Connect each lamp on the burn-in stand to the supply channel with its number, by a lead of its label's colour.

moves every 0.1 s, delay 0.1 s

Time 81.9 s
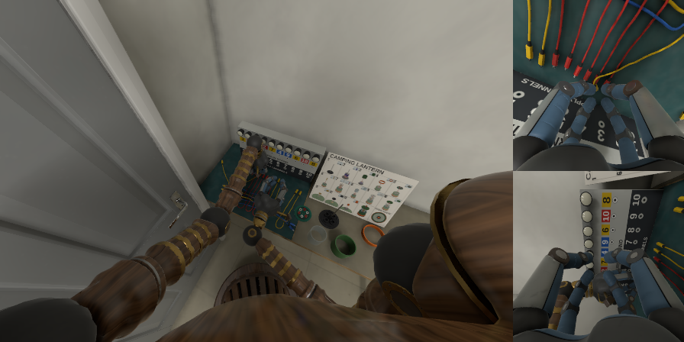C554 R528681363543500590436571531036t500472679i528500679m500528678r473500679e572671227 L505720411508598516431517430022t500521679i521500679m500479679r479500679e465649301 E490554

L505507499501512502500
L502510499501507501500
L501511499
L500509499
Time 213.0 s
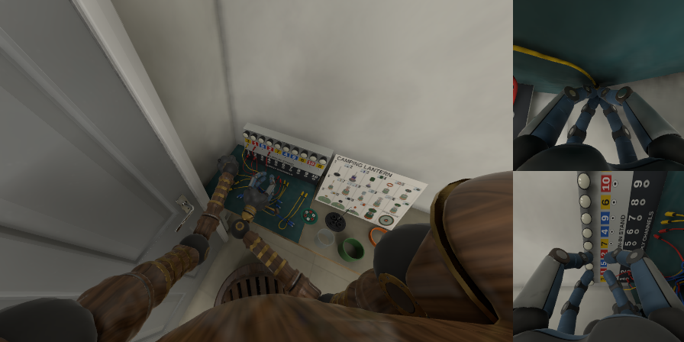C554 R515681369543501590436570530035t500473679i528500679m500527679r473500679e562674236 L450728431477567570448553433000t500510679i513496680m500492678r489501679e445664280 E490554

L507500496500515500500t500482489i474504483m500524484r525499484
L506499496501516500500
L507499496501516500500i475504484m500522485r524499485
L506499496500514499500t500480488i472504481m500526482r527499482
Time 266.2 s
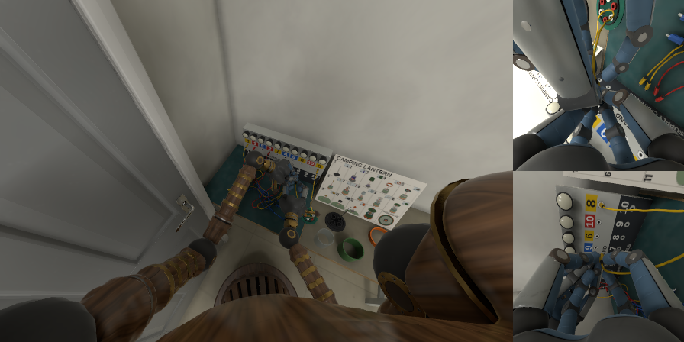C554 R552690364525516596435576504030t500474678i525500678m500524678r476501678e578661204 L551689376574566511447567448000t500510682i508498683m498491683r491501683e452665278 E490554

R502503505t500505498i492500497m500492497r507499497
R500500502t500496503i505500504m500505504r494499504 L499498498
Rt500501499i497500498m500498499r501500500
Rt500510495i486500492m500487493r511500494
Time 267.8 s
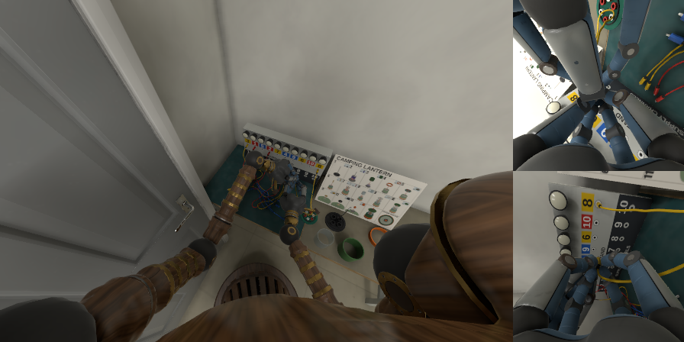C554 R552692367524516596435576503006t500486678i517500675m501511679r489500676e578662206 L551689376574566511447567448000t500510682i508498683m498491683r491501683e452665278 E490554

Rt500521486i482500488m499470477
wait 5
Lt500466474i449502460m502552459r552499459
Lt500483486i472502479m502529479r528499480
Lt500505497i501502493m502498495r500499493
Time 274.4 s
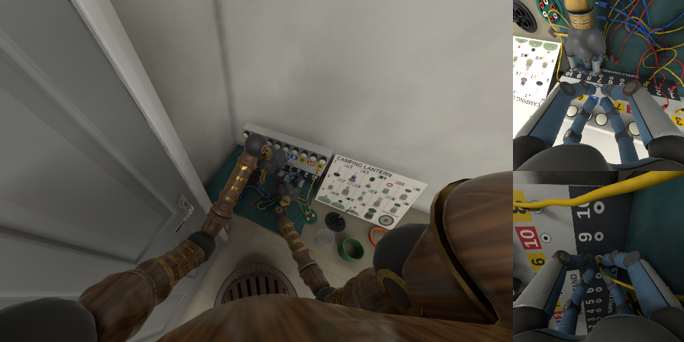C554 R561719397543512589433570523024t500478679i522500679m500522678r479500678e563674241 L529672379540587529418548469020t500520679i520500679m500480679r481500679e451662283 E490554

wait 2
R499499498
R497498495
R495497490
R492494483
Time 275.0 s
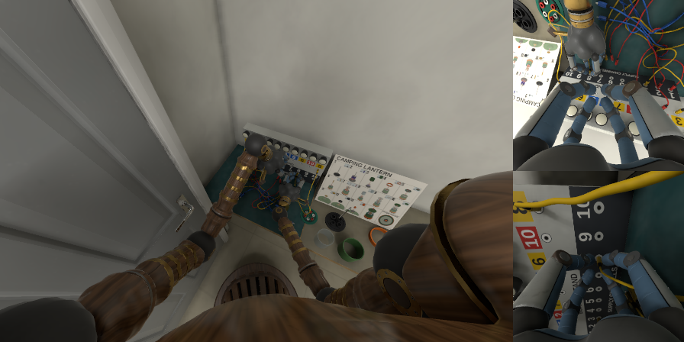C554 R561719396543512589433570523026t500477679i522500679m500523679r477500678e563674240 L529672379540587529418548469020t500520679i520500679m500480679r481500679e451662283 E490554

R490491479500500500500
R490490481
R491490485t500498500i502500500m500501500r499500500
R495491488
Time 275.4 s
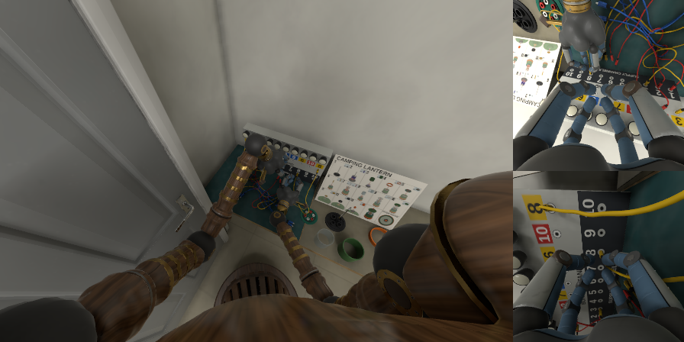C554 R557716388543512590432570523025t500477679i522500679m500523679r477500678e565673234 L529672379540587529418548469020t500520679i520500679m500480679r481500679e451662284 E490554

R496489489501500499500t500498500i503500500m500503500r498500500
R495485486502500499500
R494480480503500499500t500498500i502500500m500503500r497500500 L500499499
R493474474504500498500i502500500 L503500500500501502500
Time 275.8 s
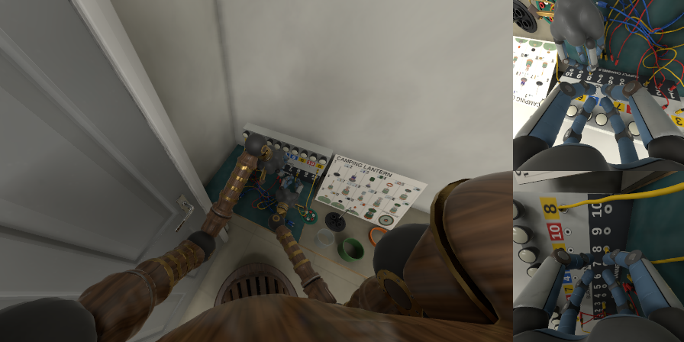C554 R555711383543511590433570523030t500475679i525500679m500525679r476500678e567672229 L529672379540587529418548469020t500520679i520500679m500480679r481500679e451662283 E490554

R491470469504500498500t500497500i502500500m500502500r497500500 L506503501499503504500
R491467468504500498500 L511506503498504506500
R493467468504501498500 L516509505498505508500
R498470467504501498500 L521511508498507511500
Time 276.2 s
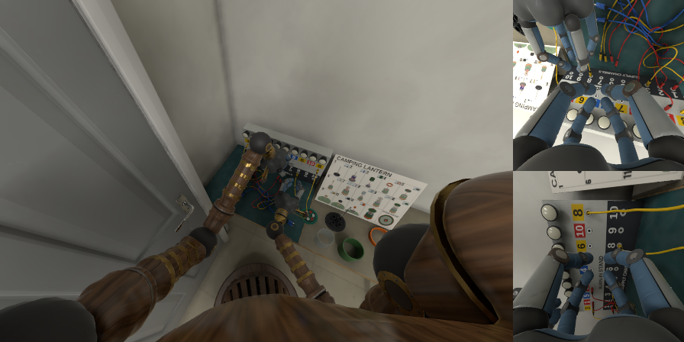C554 R552698370543506590434571527035t500472679i527500679m500527679r473500678e571669219 L532673381536589526415543471020t500520679i520500679m500480679r481500679e453660288 E490554

R504473467504500498500 L523513510497508513500
R511477468 L525515509497509513500
R517481469503500499500 L523518507497508512500
R519486472 L519522506497507511500
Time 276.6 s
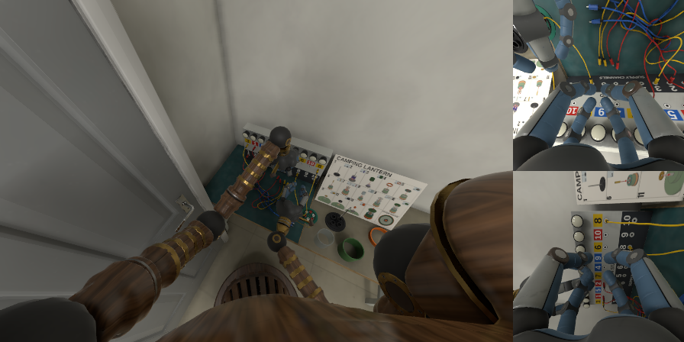C554 R554686356543502590435571529036t500472679i527500679m500527679r472500678e577663206 L541680385522596518405525480020t500520679i520500679m500480679r481500679e461650300 E490554

R519491477 L514527505498506509500
R515494484 L509533502498504506500
R509496489 L504538500498502504500
R504497494 L501542500498502502500
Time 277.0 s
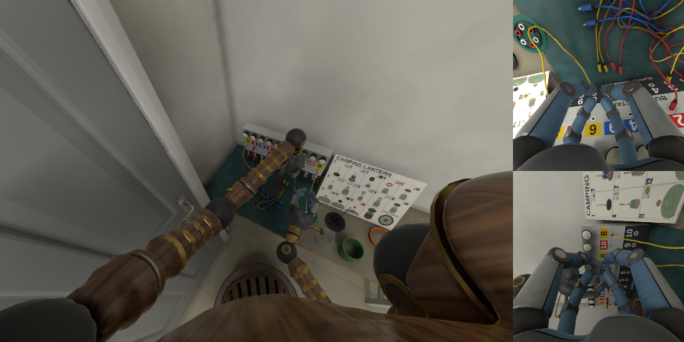C554 R562682347543500590436570530036t500472679i527500679m500527679r472500678e583656196 L548693388509599512401510488020t500520679i520500679m500480679r481500679e469642307 E490554

L499542500498501502500
L499537499
L500530498499501501500
L499522497
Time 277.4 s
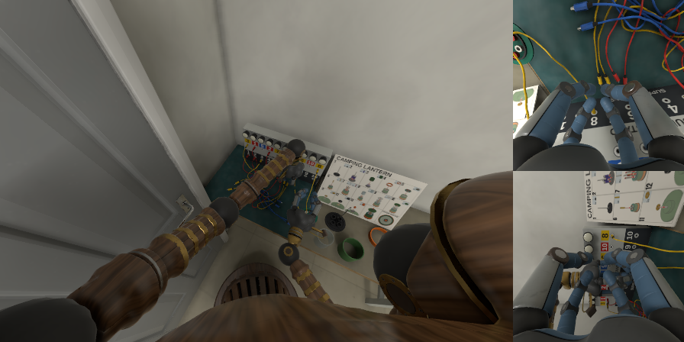C554 R563681345543500590436570531036t500472679i527500679m500527679r472500678e584655195 L548711388505600509401506490020t500520679i520500679m500480679r481500679e472641307 E490554

L499513498
L499506499500500500500
L499501499
hold
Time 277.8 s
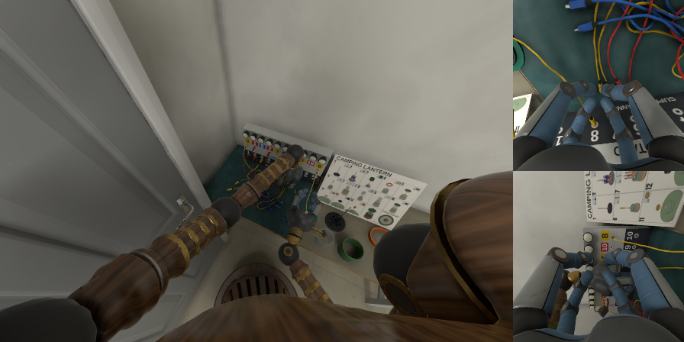C554 R563681345543500590436570531036t500472679i527500679m500527679r472500678e584655195 L548718388504600507401504490020t500520679i520500679m500480679r481500679e474640307 E490554

hold
L499502499501501500500t500502500i503500500m500498501r497500500
L498507500501502500500t500505500i505500500m500495501r494500500
L499511503m500495500r495500500
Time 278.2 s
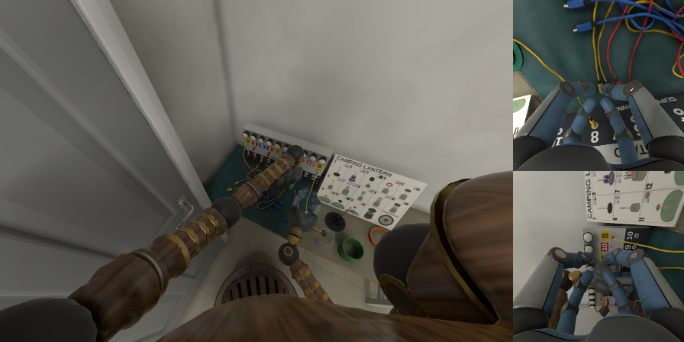C554 R563681345543500590436570531036t500472679i527500679m500527679r472500678e584655195 L548719388504600508400504492022t500521679i521500679m500479679r480500679e474640306 E490554

L501514505501501500500i503500500
L502514505
L502513505
L501511503
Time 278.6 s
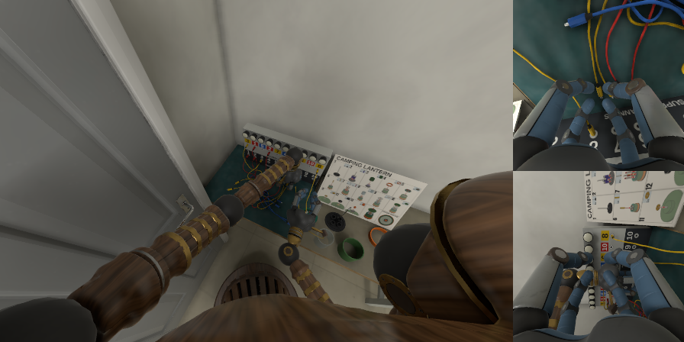C554 R563681345543500590436570531036t500472679i527500679m500527679r472500678e584655195 L549726390504600508400504493029t500525679i525500679m500476678r476500679e477638308 E490554

L500509500
L499507499
L499505499
Lm499498501
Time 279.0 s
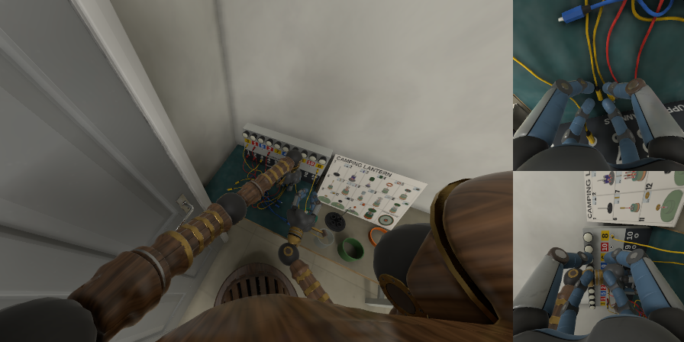C554 R563681345543500590436570531036t500472679i527500679m500527679r472500678e584655195 L549730391504600509400505493029t500524679i525500679m500476678r476500679e479636308 E490554

hold
Lt500497500i497500500m500501501r503500500
Lt500495500i494500500m500505500r505500500
Lr505500500
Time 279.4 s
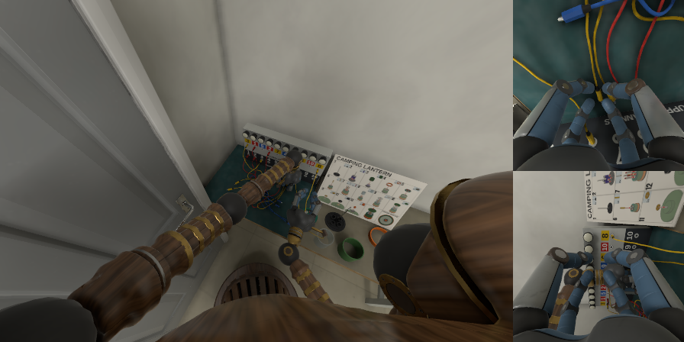C554 R563681346543500590436570531036t500472679i527500679m500527679r472500678e584655195 L549730391504600509400504493027t500523679i523500679m500476679r477500679e479636309 E490554

Lt500495500i494500500m500506500r505500500
Lt500495500i494500499m500505500r505501500
Lt500495500i494500499m500506500r506501500
Lt500495500i499500499m500506499r506501499
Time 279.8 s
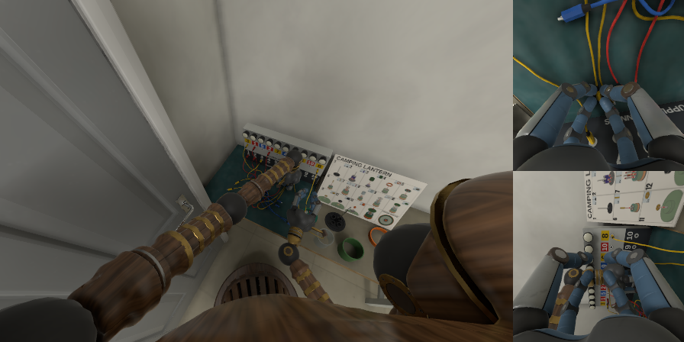C554 R563681346543500590436570531036t500472679i527500679m500527679r472500678e584655195 L549730391504600509400504493014t500517679i517500679m501483679r482499680e479636309 E490554

Lt500500499m499506500r502501499
Lt500501500m499506500
Lt500496499i495500498m499504498r507501497
Lt500490496i487500493m499511492r515501492
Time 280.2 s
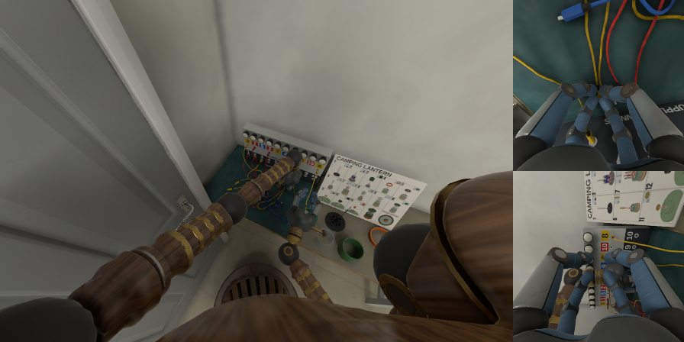C554 R563681346543500590436570531036t500472679i527500679m500527679r472500678e584655195 L549730391504600509400505493008t500516679i517500679m501488680r483500680e479636309 E490554

Lt500485492i480500489m499519487r523500487
Lt500484490i479500487m498521485r525500484
Lr525501485
Lm497520487
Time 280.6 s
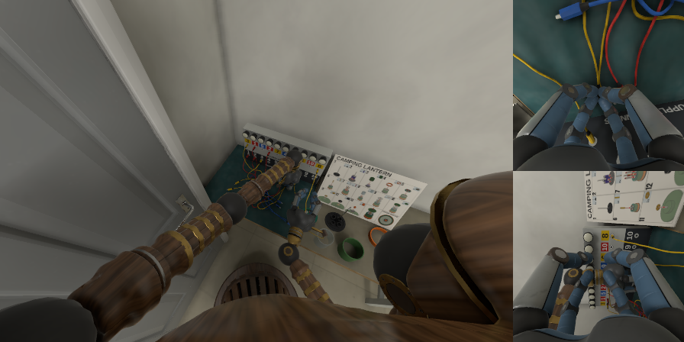C554 R563681346543500590436570531036t500472679i527500679m500527679r472500678e584655195 L549729391504600509400504493002t500512678i514500678m504489678r485498679e479636309 E490554

Lt500487492
hold
hold
L499502495
L500501490
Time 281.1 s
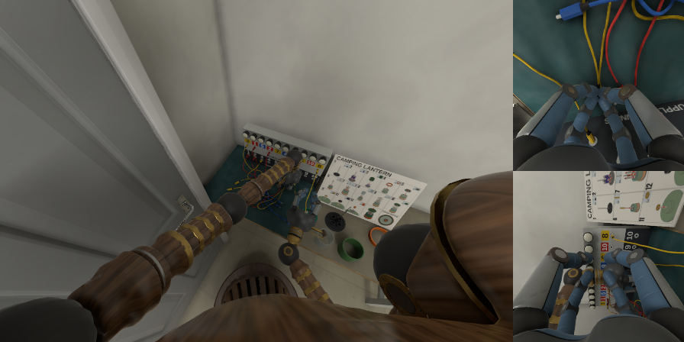C554 R563681346543500590436570531036t500472679i527500679m500527679r472500678e584655196 L549729391504600509400505493002t500512678i514501678m504489678r485498680e479636309 E490554

L501501486499499500500
L502502484498497501500
L503503482497494501500
L504504480496492501500t500492496i486499492m499511493r516500490
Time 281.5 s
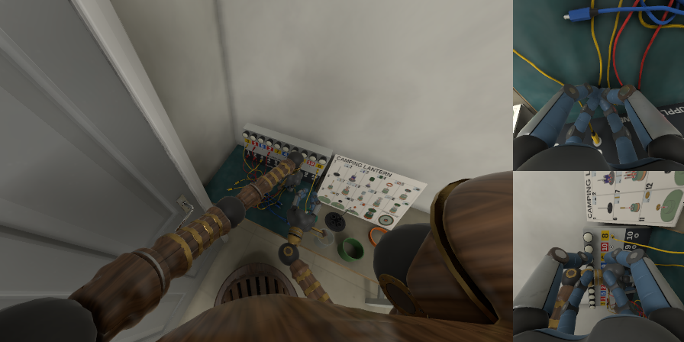C554 R563681346543500590436570531036t500472679i527500679m500527679r472500678e584655195 L550729387503600509401504491000t500509676i512501677m501493676r488500678e478639306 E490554

L504504480495492501500t500496498i492499496m500506497r511500494
L503504480495492502500t500499499i496499498m500501499r507500496
L502504483496493502500
Lt500498499
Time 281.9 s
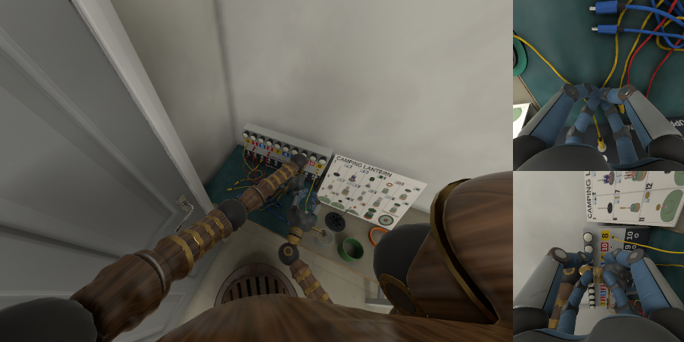C554 R563681346543500590436570531036t500472679i527500679m500527679r472500678e584655195 L552729380501600504402502478000t500510677i513501677m500492676r486501679e480640304 E490554

hold
Lt500497499i494499497m499503499
L499499499500500500500t500496498i492499496m499505498r512499494
Lt500495497i491499495m499506497r513499493
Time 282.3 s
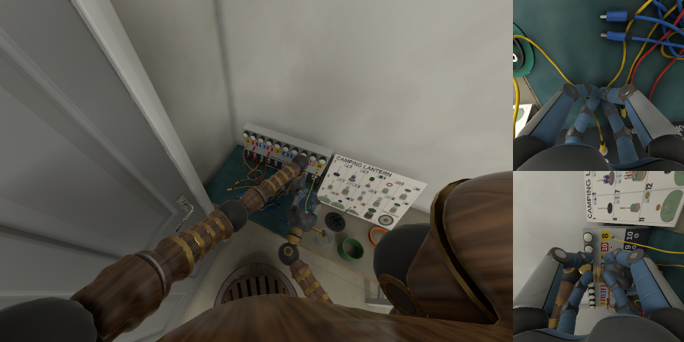C554 R563681346543500590436570531036t500472679i527500679m500527679r472500678e584655195 L553729379500600503403501475000t500511677i513501678m501492676r485501680e480640304 E490554

Lt500495497i490499494m499507496r514499492
Lt500494497i490499494r514499492
Lt500494496i489499493m499508495r515499491
Lt500500499i497500499m499500500r506500497
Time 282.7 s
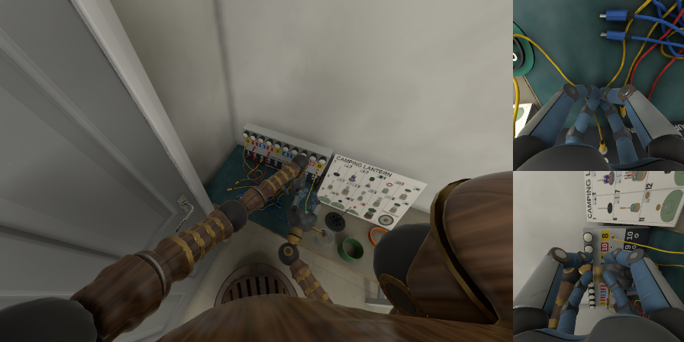C554 R563681346543500590436570531036t500472679i527500679m500527679r472500678e584655195 L553729379500600503403501475000t500510677i513501677m500493675r487501679e480640304 E490554

Lt500503502i503500502m499494503r499500500
Lt500499502i499500502m499498503
Lt500507502i505500501m499488504r496500500
L499499498t500512500i509499500m499480504r492499500
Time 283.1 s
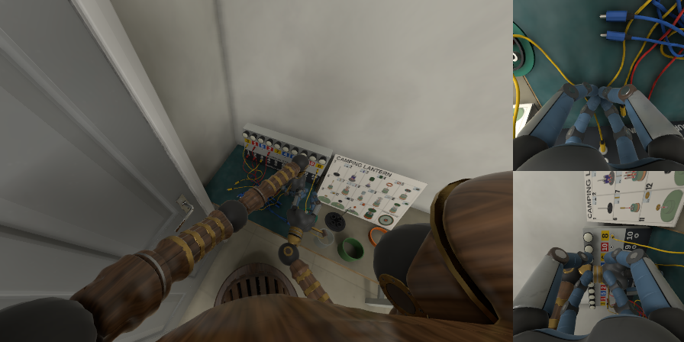C554 R563681346543500590436570531036t500472679i527500679m500527679r472500678e584655195 L553729379500600503403501475000t500512679i515501679m500492676r485501679e480640304 E490554

L499499499t500516499i514499499m500471503r487499499
Lt500511500m500479502
Lm500494500r493500500
Lm500502500
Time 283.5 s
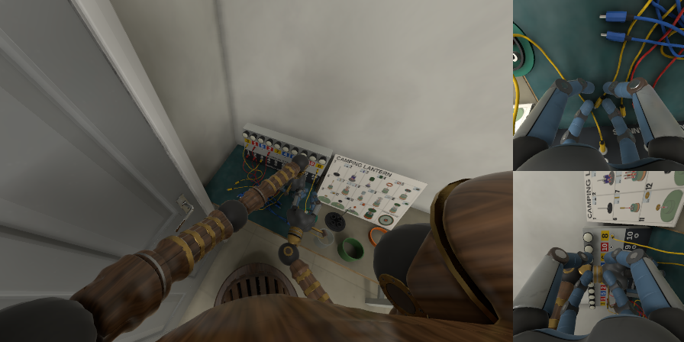C554 R563681346543500590436570531036t500472679i527500679m500527679r472500678e584655195 L553729379500600503403501475040t500527679i526501678m499468679r474500678e480640304 E490554

Lm500504500
Lm501503500
L499498498
L498495497
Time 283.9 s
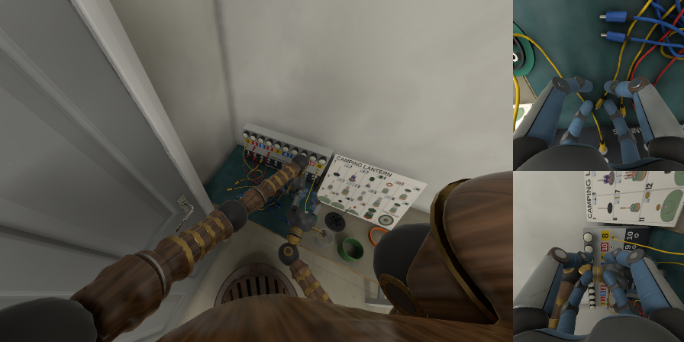C554 R563681345543500590436570531036t500472679i527500679m500527679r472500678e584655195 L553729379500600503403501475039t500529679i529501679m499470679r472500679e480640304 E490554

L496492496501500499500t500497500i497499501m500504500r503500501
L493489494503500498500t500497499i497500499m500504499r503500499
L492488492505500497500t500493497i490500496m500510496r510500496
L495488495509499495500t500496500i495500500m500505500r504500500
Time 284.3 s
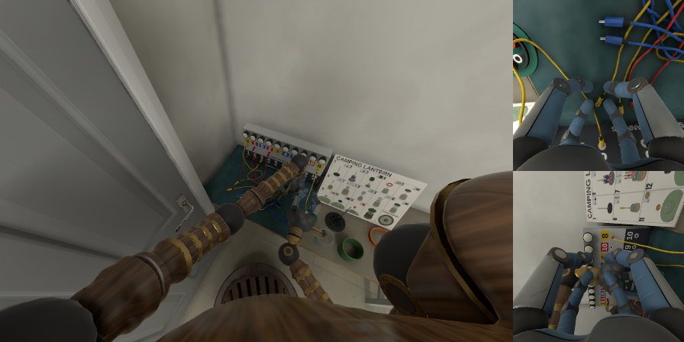C554 R563681345543500590436570531036t500472679i527500679m500527679r472500678e584655195 L551726377502600505403503475034t500527679i527500679m500473679r473500679e476644301 E490554

L498488499512498493500t500499499i498500499m500502499r502500499
L500488501513499491500t500495498i493500497m500507497r508500497
L501489501513499491500t500497501i498500501m500502501r502500501
L500491501511499493500t500499502
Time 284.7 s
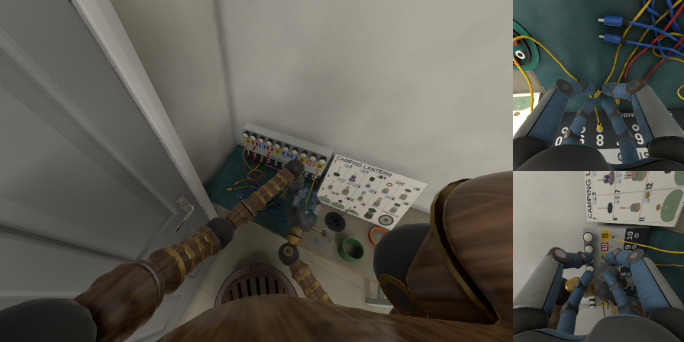C554 R563681346543500590436570531036t500472679i527500679m500527679r472500678e584655195 L551720377512597521404517475022t500522677i521500676m500480677r480500676e466655292 E490554

L500494501508499496500t500500502i501500503m500499503r499500503
L500497500504500498500t500496498i494500497m500507497r507500497
L500499499501500499500t500499500i499500500m500501500r501500500
hold
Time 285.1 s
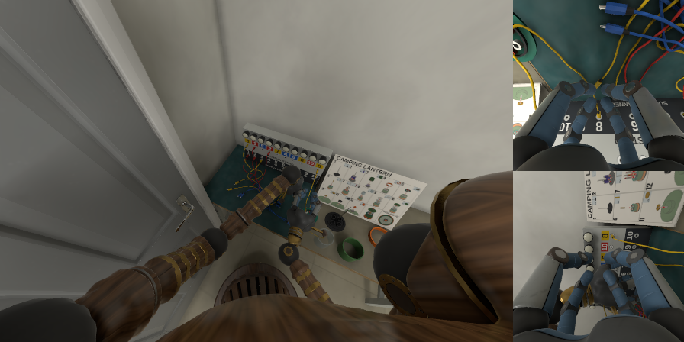C554 R563681346543500590436570531036t500472679i527500679m500527679r472500678e584655196 L551718378518593532406526477018t500519678i519500678m500482678r482500678e462660286 E490554

hold
R504499496 L499499500501502500500
R508499494 L500499502501504499500
R511499493 L500499504501507499500
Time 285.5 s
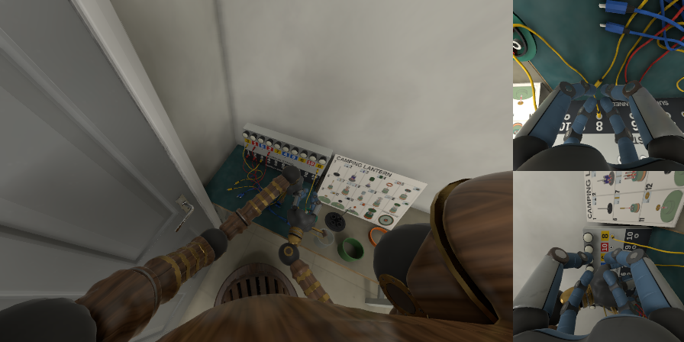C554 R564681345543500590436570531036t500472679i527500679m500527679r472500678e584654195 L551718378519593532406526478018t500519679i519500679m500482679r481500679e462660285 E490554

R512500493 L500499507502510499500
R511500493 L501499509502513498500
R510499494 L502498510502515497500
R505499495 L501498511503516497500
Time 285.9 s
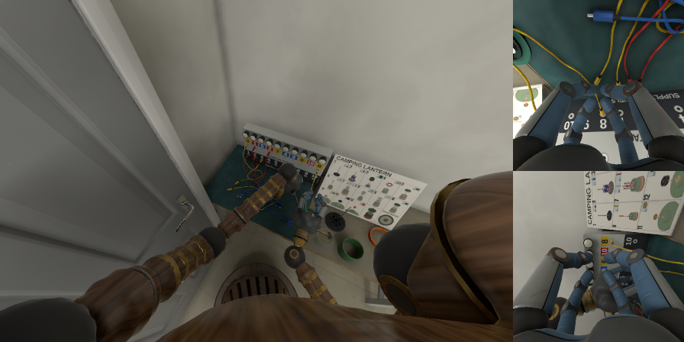C554 R569681343543500590436570531036t500472679i527500679m500527679r472500678e587651192 L552718382525592531404529493018t500519679i519500679m500481679r481500679e460659287 E490554

R501499498 L501499510503515497500
L501500507502513497500
R499499499 L500499506502511498500
L500498503501508499500
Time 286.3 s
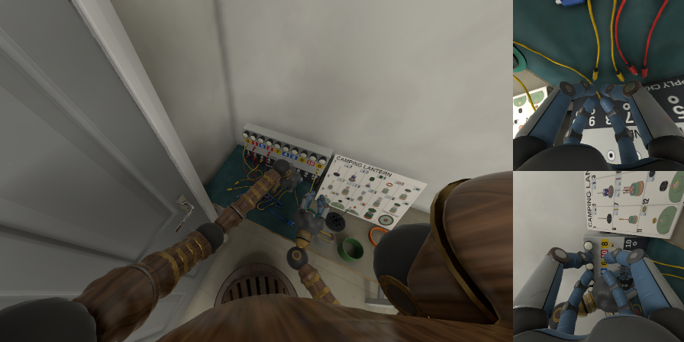C554 R571681342543500590436570531036t500472679i527500679m500527679r472500678e588650191 L554718386535589528407532515018t500519679i519500679m500481679r481500679e458658290 E490554

L500498501501505499500
L499499500501503499500
hold
hold
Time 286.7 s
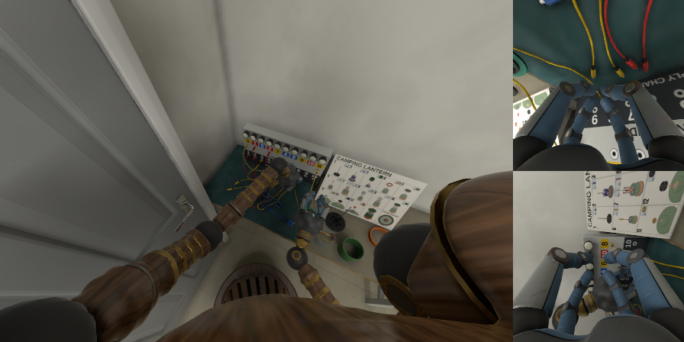C554 R571681342543500590436570531036t500472679i527500679m500527679r472500678e588650191 L554717388539588526409533524018t500519679i519500679m500481679r481500679e457657291 E490554

hold
L499505499502500497500
L500512498504501494500
L503516497505501492500
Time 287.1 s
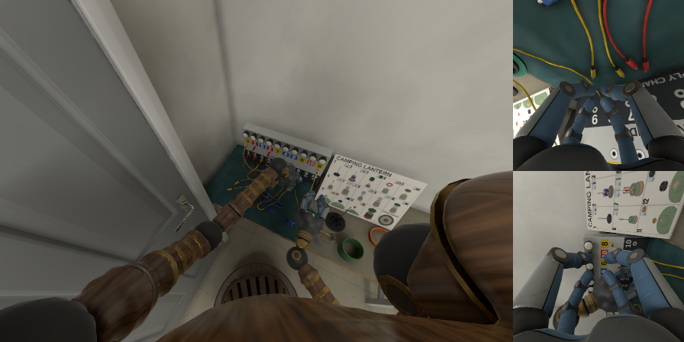C554 R571681342543500590436570531036t500472679i527500679m500527679r472500678e588650191 L554718388541587527410534525018t500519679i519500679m500481679r481500679e456658290 E490554

L506518497505501492500
L508516496
L508513496502500498500
L505508498
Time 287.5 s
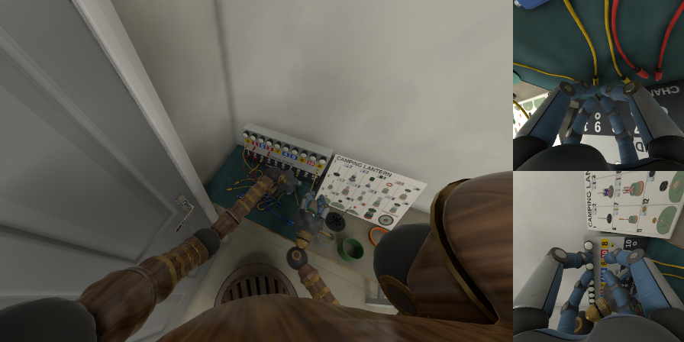C554 R571681342543500590436570531036t500472679i527500679m500527679r472500678e588650191 L557726387549582531414541529018t500519679i519500679m500481679r481500679e455661286 E490554

L501506498
hold
hold
Lt500497500i498500500m500502500r502500500
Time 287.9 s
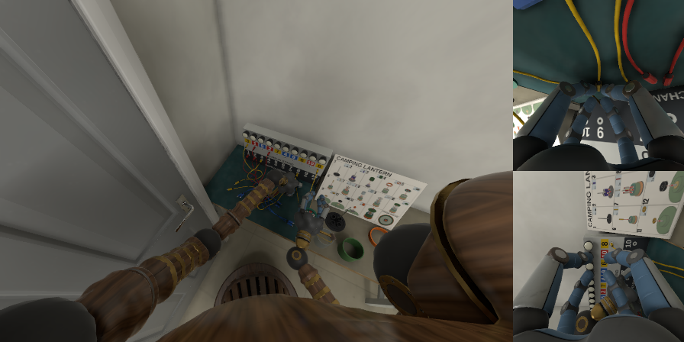C554 R571681342543500590436570531036t500472679i527500679m500527679r472500678e588650191 L558729387550581532414542529018t500519679i519500679m500481679r481500679e456661285 E490554

Lt500495500i496500500m500505500r504500500
Lt500495500i495500500r505500500
Lt500495500i494500500m500505500r505500500
Lt500494500i494501500m500505500r506500500
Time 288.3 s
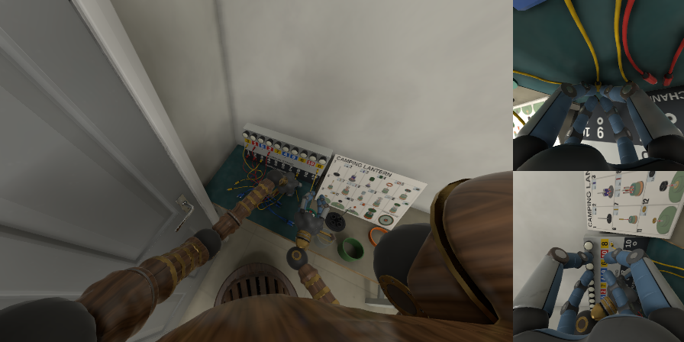C554 R571681342543500590436570531036t500472679i527500679m500527679r472500678e588650191 L558729387550581532414542529012t500516679i517499680m500485679r484500679e456661285 E490554

Lt500493499i492501499m500506500r506500500
Lt500492498i491502498m500506499r507499499
Lt500492498i489502498m500508500r509499499
Lt500492498i489503499m500509500r510499499
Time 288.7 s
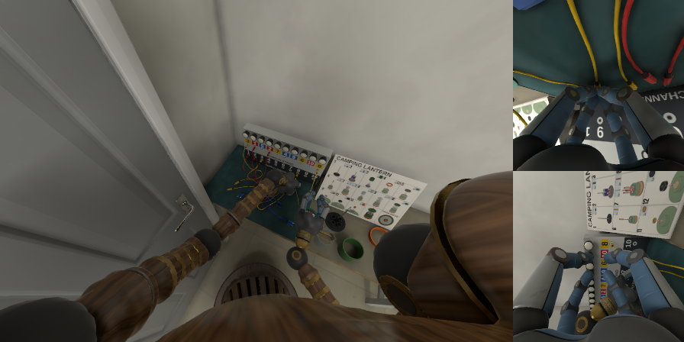C554 R571681342543500590436570531036t500472679i527500679m500527679r472500678e588650191 L558729387550581532414542529004t500512680i514497681m500488680r487501681e456661285 E490554

Lt500491499i488503498m501510498r511500498
Lt500487496i483503492m501516492r517500492
Lt500476484i462503477m501537478r538500478
Lt500466473i446503460m502553461r554500460
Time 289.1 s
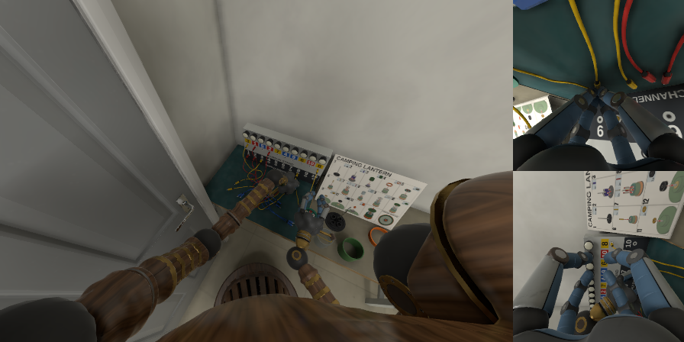C554 R571681342543500590436570531036t500472679i527500679m500527679r472500678e588651191 L558728387550581532414542529000t500509683i511497684m498489684r489500684e456661286 E490554

Lt500463469i443503454m502558454r558500453
Lt500462471r558499453
Lt500462471i444503454
hold
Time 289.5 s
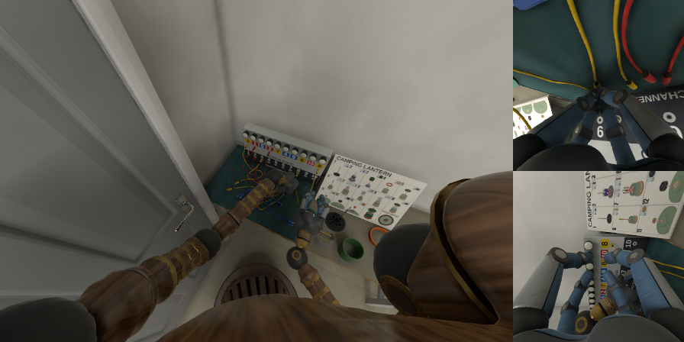C554 R571681342543500590436570531036t500472679i527500679m500527679r472500678e588651191 L558728387550581532414542529000t500510681i508497683m497492683r490502684e456661286 E490554

hold
L500497499
L500493499
L499489499
L499489499
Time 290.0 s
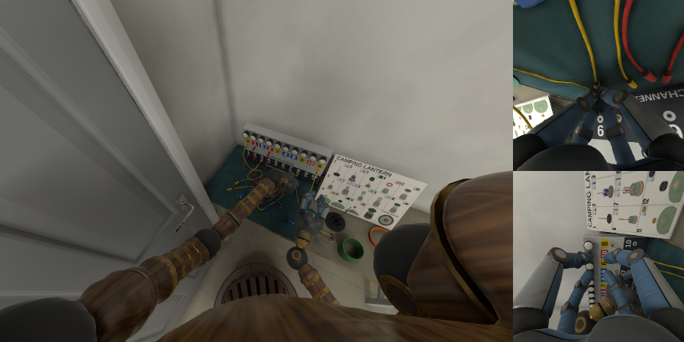C554 R571681342543500590436570531036t500472679i527500679m500527679r472500678e588650191 L558727386550581532414542529000t500510681i508497683m497492683r490502684e456661285 E490554

L499493499
hold
L500498499
hold
